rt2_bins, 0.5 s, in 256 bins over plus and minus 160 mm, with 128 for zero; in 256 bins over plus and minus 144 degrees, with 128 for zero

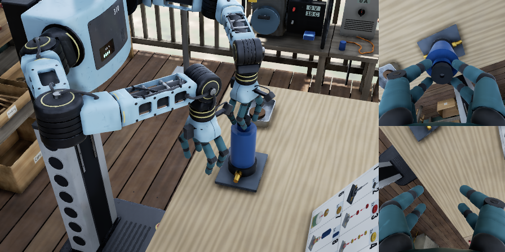R 460 -221 253, 0 0 -100, 87 -50 0, 60, tips 19 -38 131, 19 38 131, -19 38 131, -19 -38 131. L 503 22 206, 0 0 -100, -40 -92 0, 32, tips 18 24 131, 19 -24 131, -19 -24 131, -19 24 131. Base. Camera 739 -1009 1017, -29 73 -62, 94 34 -4

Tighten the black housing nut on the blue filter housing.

0 128 128 128 128 128 128 118 128 128 128 128 128 128 128 128 128 128 128 128 128 128 128 128 128 128 196 128 125 128 128 132 128 128 132 128 128 124 128 128 128 128
